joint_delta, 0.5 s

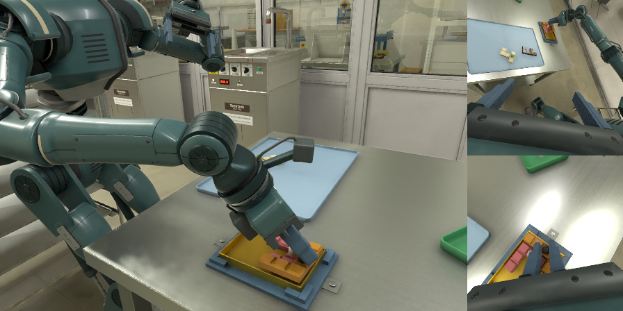R joints 60 50 -57 61 -101 55 -26, 652 -401 54, 54 20 -82, 45 -89 8, 15. L joints 55 41 -25 143 -91 90 46, 319 74 287, 27 -68 -68, -70 -62 34, 110. Torso joints 380. Base. Camera 671 -794 366, -26 88 -39, 96 26 -5

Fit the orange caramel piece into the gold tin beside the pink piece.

R499494495495493498503498 B500500500
